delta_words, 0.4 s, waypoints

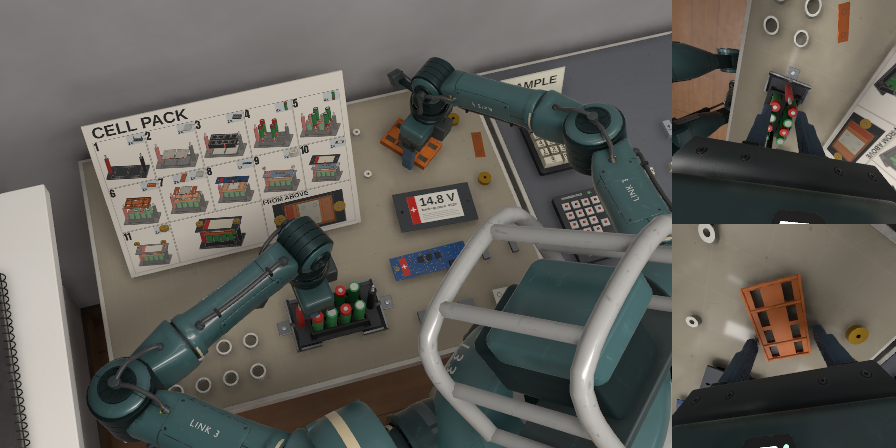R 183 1328 815, 0 100 -1, 58 0 81, 78. L -26 1217 463, 0 100 0, -38 0 93, 33. Base. Camera 2144, 1 90 44, 100 -2 0

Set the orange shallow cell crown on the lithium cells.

R right 0 tipaway 0 close 18 L left 99 up 5 away 2 ccw 13 B499500500
